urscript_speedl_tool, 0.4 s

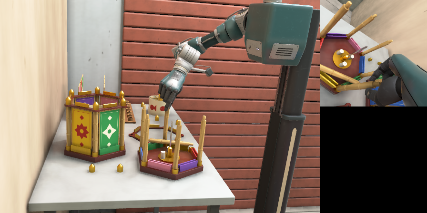R 52 339 1167, -27 96 6, -31 -3 -95, 7, tips 16 31 124, 16 61 126, 7 45 63, -10 43 56, -22 42 51. Base. Camera 514, 2 28 96, 100 -7 0

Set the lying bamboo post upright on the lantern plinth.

speedl(in_tool([-0.020, 0.002, -0.071, 0.00, 0.00, 0.00]), a=5)
rq_move(209)
set_thumb([0.000, -0.015, 0.000])
set_index([-0.002, 0.020, 0.000])
set_middle([-0.001, -0.001, 0.016])
set_ring([0.000, -0.006, 0.019])
set_little([-0.001, -0.004, 0.015])
set_base([0.000, 0.000, 0.000])
